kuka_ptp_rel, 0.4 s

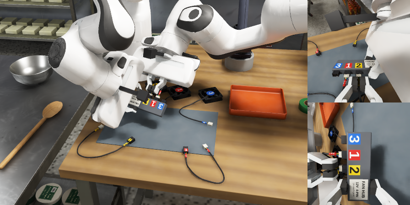R joints -76 24 61 158 10 43 -76, 337 -323 63, -40 55 -73, 69 -35 -64, 37. L joints 13 79 72 112 -137 81 109, 313 -277 91, 69 -36 -63, -46 -89 0, 4. Camera 1152 -169 614, -82 -11 -56, -10 99 -4

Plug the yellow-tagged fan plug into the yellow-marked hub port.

R: PTP_REL {A1 0.01, A2 0.04, A3 -0.09, A4 -0.03, A5 -0.10, A6 0.02, A7 0.00}
R: GRIP(27.4)
L: PTP_REL {A1 -0.03, A2 -0.01, A3 0.02, A4 0.02, A5 0.13, A6 0.11, A7 -0.02}
L: GRIP(13.5)
